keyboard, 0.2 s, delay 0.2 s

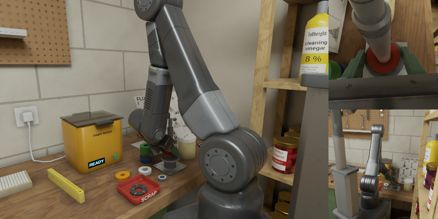R 23 348 776, 44 72 53, 77 1 -64, 64. Base. Camera 417, 0 21 98, 100 0 0

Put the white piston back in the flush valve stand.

> a2 r4 s3 z9
